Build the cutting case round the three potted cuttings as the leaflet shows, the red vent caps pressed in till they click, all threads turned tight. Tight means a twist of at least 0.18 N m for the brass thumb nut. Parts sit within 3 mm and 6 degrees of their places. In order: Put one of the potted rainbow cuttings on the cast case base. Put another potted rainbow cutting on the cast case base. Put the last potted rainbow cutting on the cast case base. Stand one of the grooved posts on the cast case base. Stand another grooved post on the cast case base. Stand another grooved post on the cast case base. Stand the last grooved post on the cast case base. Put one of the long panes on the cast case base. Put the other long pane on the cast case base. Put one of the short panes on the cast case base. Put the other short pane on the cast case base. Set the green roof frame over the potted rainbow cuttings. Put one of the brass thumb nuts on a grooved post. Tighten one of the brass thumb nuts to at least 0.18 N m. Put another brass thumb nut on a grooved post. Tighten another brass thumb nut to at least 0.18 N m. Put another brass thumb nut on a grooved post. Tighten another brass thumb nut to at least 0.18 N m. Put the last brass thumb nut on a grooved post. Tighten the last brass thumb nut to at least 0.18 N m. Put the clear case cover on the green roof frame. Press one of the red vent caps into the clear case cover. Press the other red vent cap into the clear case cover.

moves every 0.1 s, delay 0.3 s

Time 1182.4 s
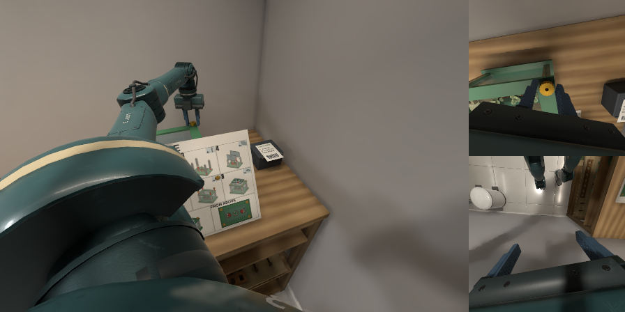C539 R577544250500600500440500580110e603502180 L453596426501600501598499518036e443545351 E553538

L500500500500443500500
L499500500500443500500
L500500500500443500500
L500500500501442499500
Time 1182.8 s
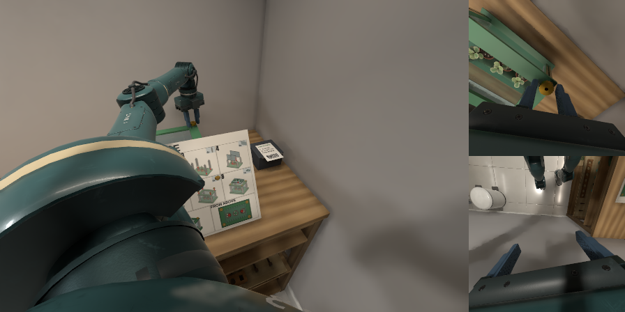C539 R577544250500600500440500580110e603502180 L453596426501600501554499584036e444545352 E553538

L501500500501442499500
L500500499500443500500
L500500499499443500500
L500500500500446500500
